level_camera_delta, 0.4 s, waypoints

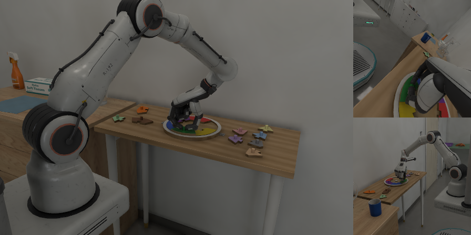R 39 443 1044, -2 100 0, -95 -2 31, 0, tips 25 50 154, 26 79 156, 10 64 89, -14 61 80, -31 60 72. Base. Camera 469, 1 35 94, 100 -2 0

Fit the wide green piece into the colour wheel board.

R501505500500500500501t501506498i502494496m500500500r500500500l501500500
